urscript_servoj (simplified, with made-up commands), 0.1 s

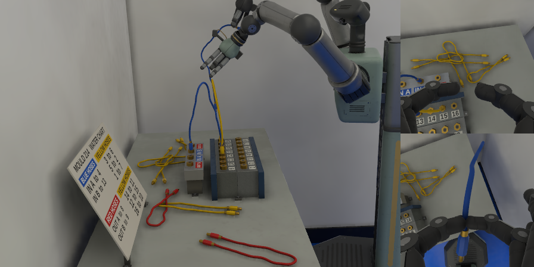R joints 164 0 -139 67 -68 60 -122, 590 -95 532, 47 -2 -88, -2 -100 1, 0, tips 0 -11 130, 23 77 145, 0 5 130, -23 87 142. L joints 148 41 -113 107 -74 5 -115, 618 223 399, 70 0 -71, 1 -100 0, 17, tips 0 18 129, 23 -101 131, 0 -16 131, -23 -102 129. Torso joints 621. Base. Camera 125 2086 726, 27 -92 -30, -96 -27 -5
right: servoj([2.8639, 0.0004, -2.4328, 1.1626, -1.1858, 1.0433, -2.1365])
right: rq_move(255)
right: set_thumb([0.000, -0.011, 0.130])
right: set_index([0.023, 0.077, 0.145])
right: set_middle([0.000, 0.005, 0.130])
right: set_ring([-0.023, 0.087, 0.142])
left: servoj([2.5871, 0.7188, -1.9772, 1.8708, -1.2841, 0.0956, -2.0056])
left: rq_move(221)
left: set_thumb([0.000, 0.018, 0.129])
left: set_index([0.023, -0.101, 0.131])
left: set_middle([0.000, -0.016, 0.131])
left: set_ring([-0.023, -0.102, 0.129])
set_torso([0.621])
set_base([0.000, 0.000, 0.0000])

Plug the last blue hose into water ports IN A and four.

right: servoj([2.8675, 0.0018, -2.4312, 1.1652, -1.1873, 1.0426, -2.1361])
right: set_thumb([0.000, 0.008, 0.116])
right: set_middle([0.000, -0.021, 0.108])
right: set_ring([-0.023, 0.089, 0.140])
left: servoj([2.5896, 0.7201, -1.9760, 1.8739, -1.2854, 0.0963, -2.0046])
left: set_index([0.023, -0.103, 0.128])
left: set_ring([-0.023, -0.103, 0.129])
